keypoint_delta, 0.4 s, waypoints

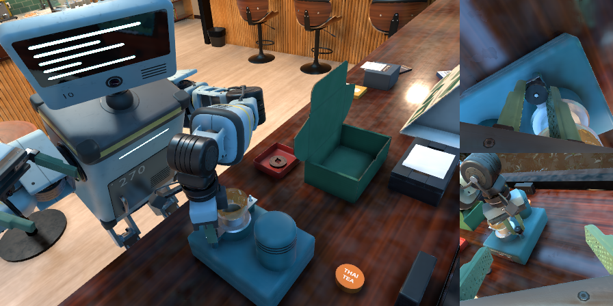R -347 328 365, 89 42 -15, -19 7 -98, 110. L -102 517 417, 0 100 0, -8 0 100, 25. Base. Camera 650, -7 60 80, 99 12 0

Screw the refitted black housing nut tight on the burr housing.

R500500500 L500500500492500509508500491 B500500500
